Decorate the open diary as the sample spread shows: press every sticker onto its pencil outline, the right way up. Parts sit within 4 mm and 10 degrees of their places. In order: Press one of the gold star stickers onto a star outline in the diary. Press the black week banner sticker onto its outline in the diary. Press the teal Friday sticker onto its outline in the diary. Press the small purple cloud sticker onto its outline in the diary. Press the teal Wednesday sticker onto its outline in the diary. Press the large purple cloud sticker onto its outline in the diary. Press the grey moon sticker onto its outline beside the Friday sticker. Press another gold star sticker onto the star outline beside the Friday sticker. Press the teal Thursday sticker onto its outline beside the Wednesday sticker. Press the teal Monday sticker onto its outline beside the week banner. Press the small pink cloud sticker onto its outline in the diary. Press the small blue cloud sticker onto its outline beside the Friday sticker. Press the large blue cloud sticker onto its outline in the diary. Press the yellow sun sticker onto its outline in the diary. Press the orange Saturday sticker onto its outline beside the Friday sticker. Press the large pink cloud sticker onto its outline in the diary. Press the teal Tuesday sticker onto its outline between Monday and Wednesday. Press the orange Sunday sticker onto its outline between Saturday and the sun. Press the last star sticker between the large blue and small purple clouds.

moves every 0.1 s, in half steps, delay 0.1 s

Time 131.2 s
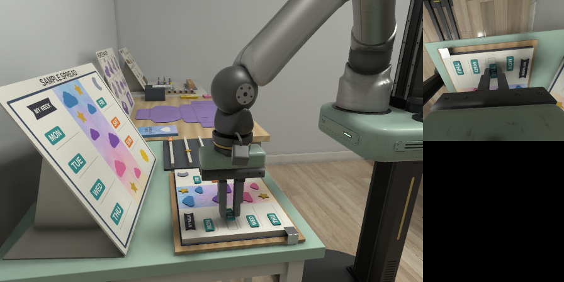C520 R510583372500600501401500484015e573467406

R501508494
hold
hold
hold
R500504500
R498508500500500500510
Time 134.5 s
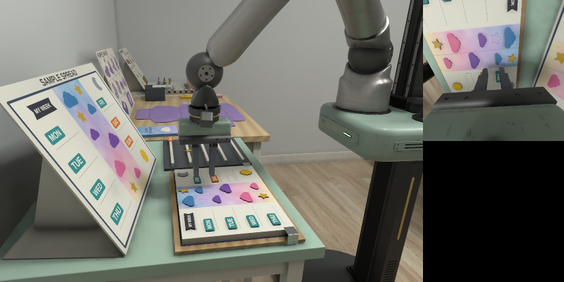C520 R496579411500600500401500484025e560458423

R461500604e466500541
R463500603e466502541
R463500603e465502549
R463498605e464504553
R463500605e464506555
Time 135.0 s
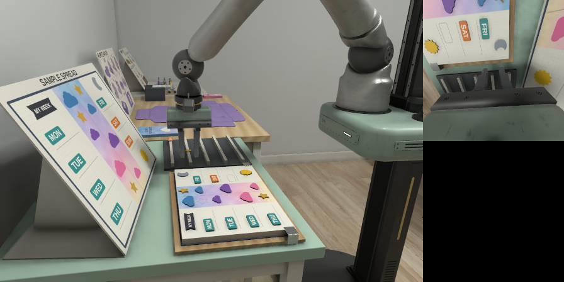C520 R485579440500600500401500484025e550457436

R463500603
R463500605
R463500603
R463500603
R463500601
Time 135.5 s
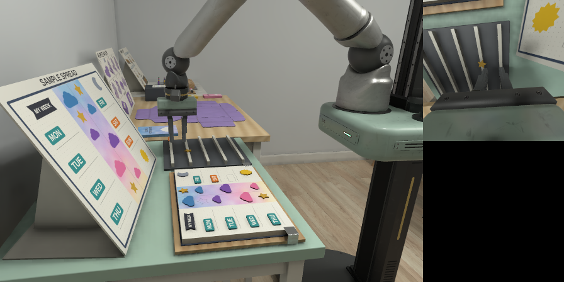C520 R474579469500600500401500484025e540460452

R468506589
R474514572
R483518544
R492518523
R497510510
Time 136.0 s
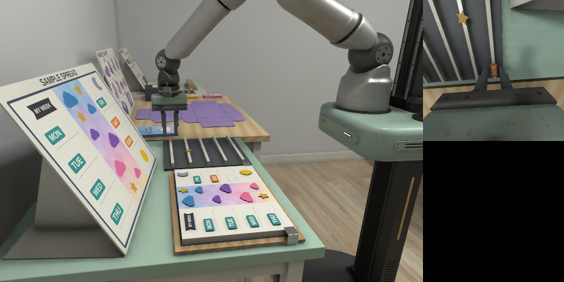C520 R466581490500600500401500484025e533466465

hold
R500500500
hold
hold
hold
R500510500
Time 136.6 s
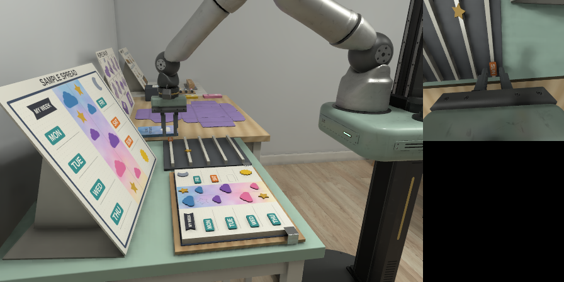C520 R466583491500600500401500484025e532467465

R500518500
R500516500
R500508500
hold
hold
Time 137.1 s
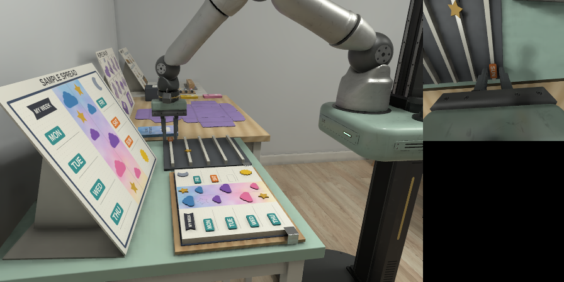C520 R466586491500600500401500484025e531469465

R500500500500500500486
hold
hold
hold
R500494500
R500484500
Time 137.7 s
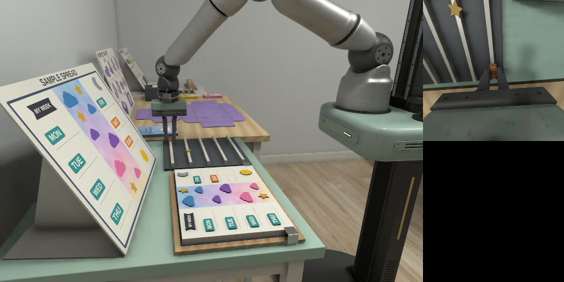C520 R466586491500600500401500484015e531469465

R507476487
R522474464
R536476441
R550484425
R555492415
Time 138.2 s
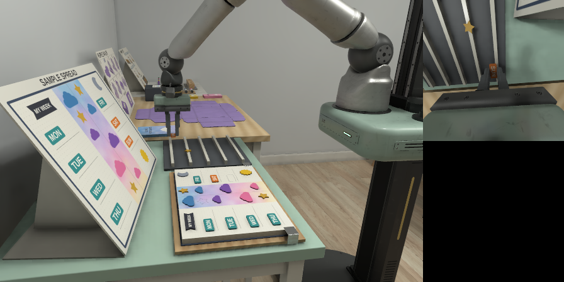C520 R472580482499600500401499484015e538460458

R556496411
R556500411
R555500413
R555500413
R558500412
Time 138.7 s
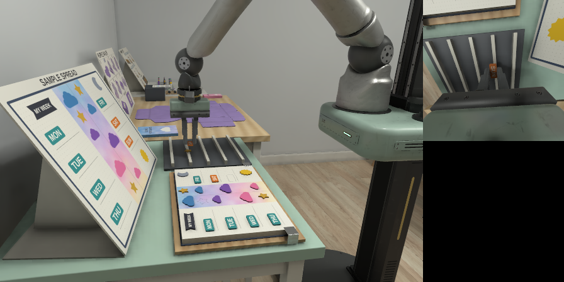C520 R486579460499600500401499484015e547454448

R556502411
R555502413
R555500413
R556500411
R551506419
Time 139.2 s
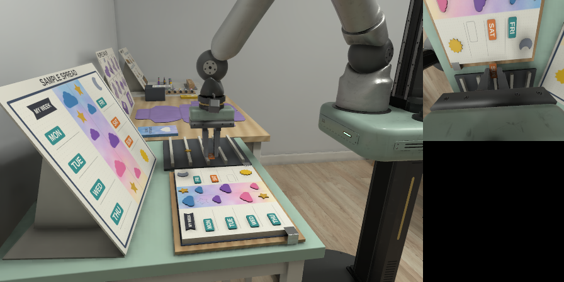C520 R502579436500600500401500484015e558449435

R543518432
R531524451
R519524470
R510516485
hold
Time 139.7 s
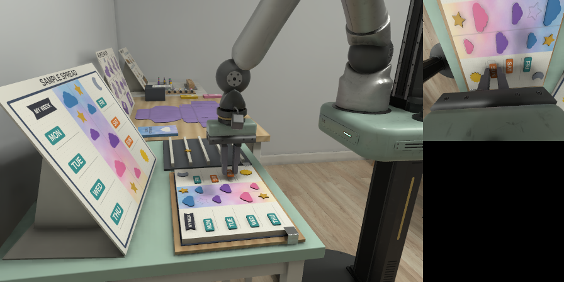C520 R512584419500600500401500484015e565451426

hold
R500500502
hold
R500504500
R500508500
R500508500500500500510
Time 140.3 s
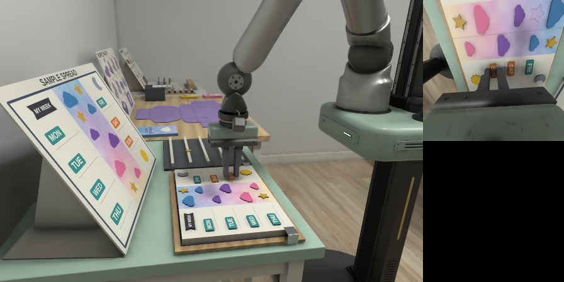C520 R513585419500600500401500484015e564451426

R500504500500500500503
hold
hold
R500496500500500500503
R500490500
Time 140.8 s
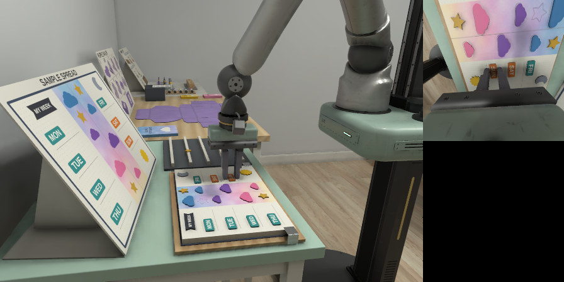C520 R513586419500600500401500484018e564452425

R500490500500500500482
R500494500
hold
hold
R500506502
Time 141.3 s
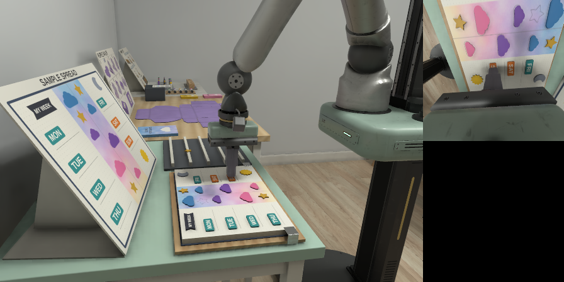C520 R513584419500600500401500484000e565451426

R500514500
R500514500
hold
R500510500
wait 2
R500496500
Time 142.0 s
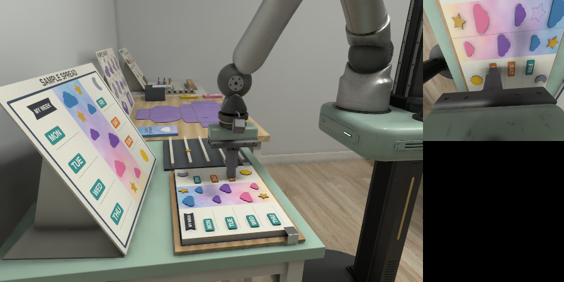C520 R513585419500600500401500484000e564452426

R498484504500496500531
R485474525500480500500
R469472549500462500500
R452480571500444500500
R445488585500432500500
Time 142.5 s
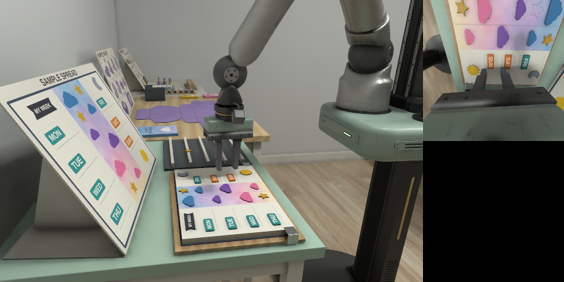C520 R509581425500600500405500469031e563449431

R440494592500428500500
R440498592502426500500
R440498592502426500500
R442500590500428500500
R449506579500438500500
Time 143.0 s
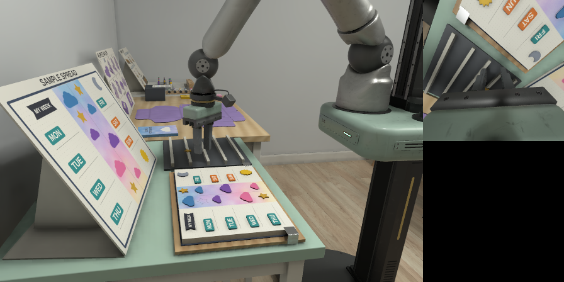C520 R493579449500600501446500416031e549449451

R459514564500450500500e469522547
R474518539500466500500
R488518523500482500500
R495510508
R498504502
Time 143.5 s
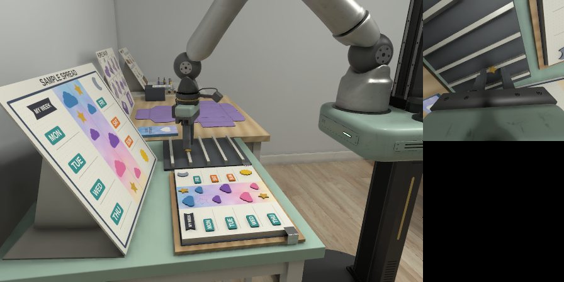C520 R483582464500600500485500401031e542454463

hold
hold
R500510498
R500518498
R500516500
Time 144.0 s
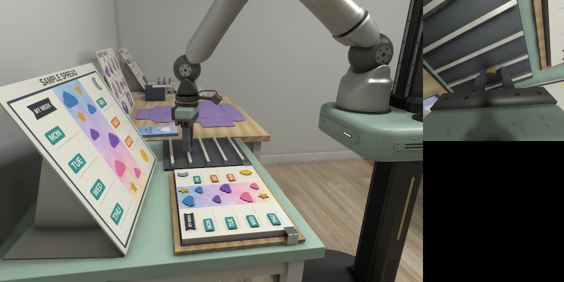C520 R483584464500600500485500401031e541455464

R500506500
R500502500
R500502500500500500486
hold
hold
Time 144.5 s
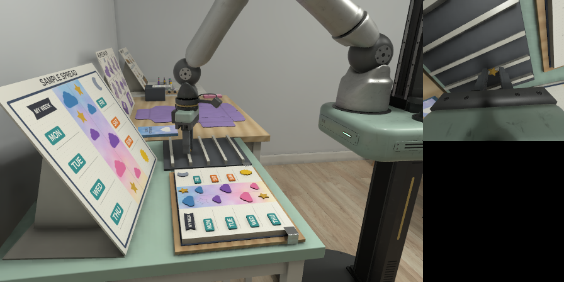C520 R483586464500600500485500401020e540456463

hold
R500498500
R500488500
R501478494
R505474472
R510474445
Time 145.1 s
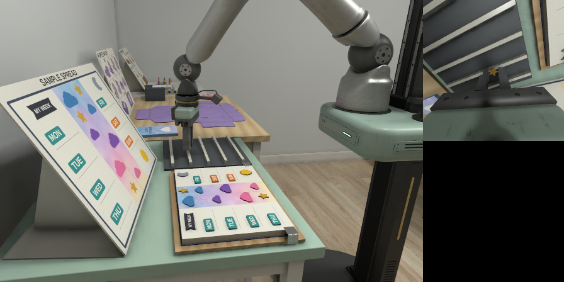C520 R483583463500600500485500401020e541455463

R515480419
R516488403
R517496397
R517500397
R519502397
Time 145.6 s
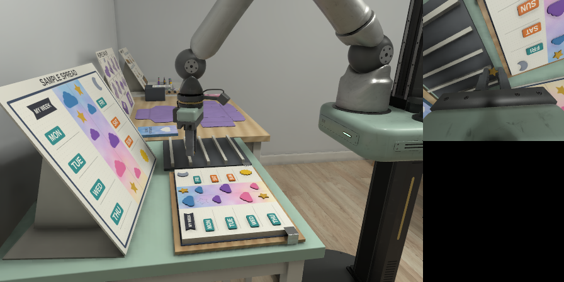C520 R488579439500600500485500401020e547452451

R519500397
R519500397
R517500399
R517500397
R517502399
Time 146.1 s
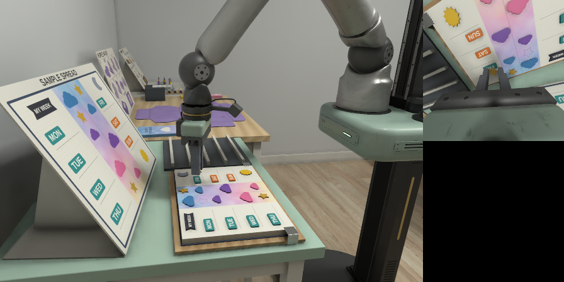C520 R493579410500600500485500401020e552456436

R515512413
R514522429
R509524455
R505520476
R501512490
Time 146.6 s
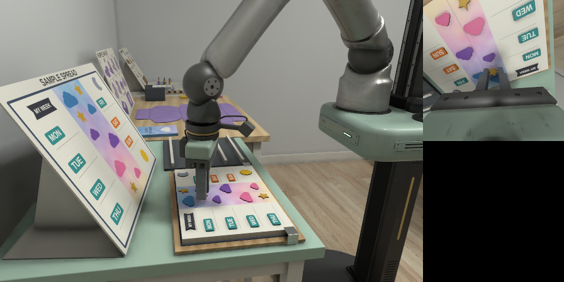C520 R497583391500600500485500401020e554462424

hold
R500500500
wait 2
R500506502
R498510502500498500510
R498508500500498500503
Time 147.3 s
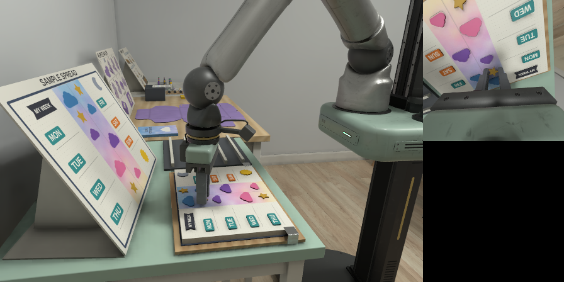C520 R497585391500600500485500401020e554464423

R500502500500500500500
R502500500500500500504
hold
R500494500
R500488500500500500473
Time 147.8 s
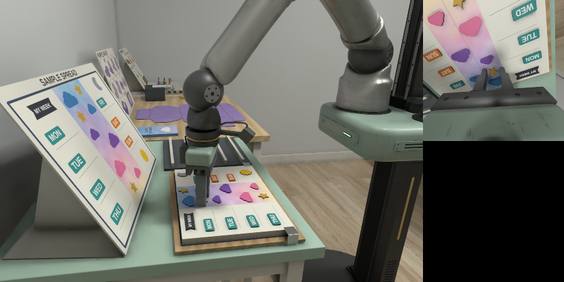C520 R497586391500600500486500401027e553464423

R500490500
hold
hold
R500502500
R498510502
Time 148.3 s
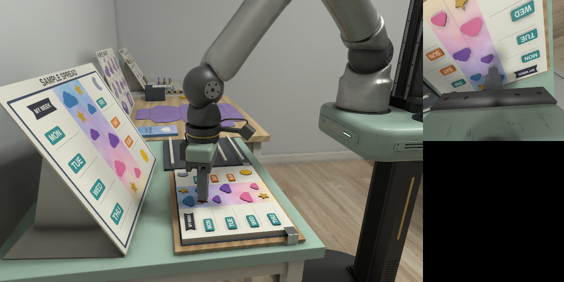C520 R497584391500600500486500401000e554463424

R496516502
R498512502
hold
hold
R498496502
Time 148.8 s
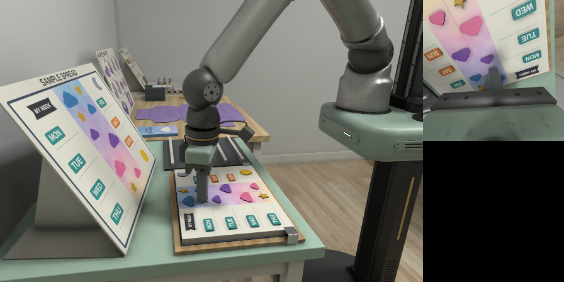C520 R496585391500600500486500401000e553464424

R498480502500500500540
R502452500500492500540
R508430501500484500540
R510414501500478500540
R510406501502476500540
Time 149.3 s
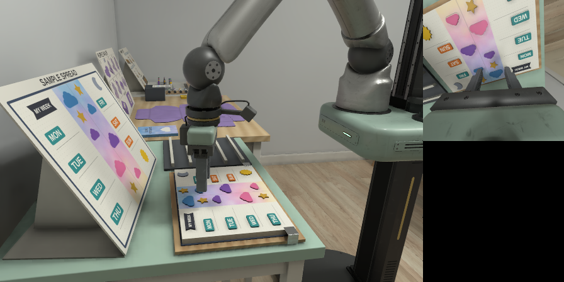C520 R497573391500600500494500400064e556458426

R510404501500476500531
R510410499500476498500
R506430501500480498500
R504452500500486500500
R502476500
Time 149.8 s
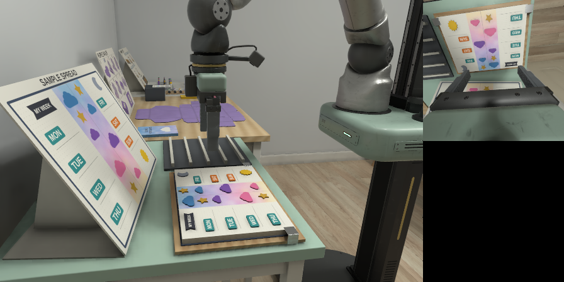C520 R499550391500600500515500401109e564446434

hold
hold
hold
hold
R500500500
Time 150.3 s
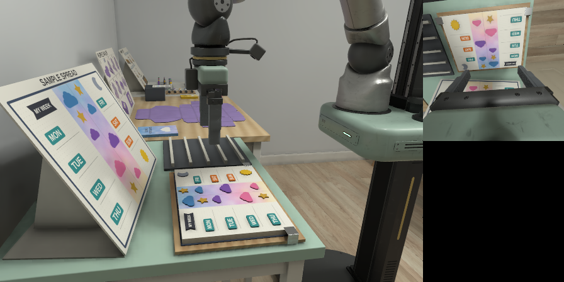C520 R500548391500600500516500401109e565444435

hold
hold
hold
hold
hold
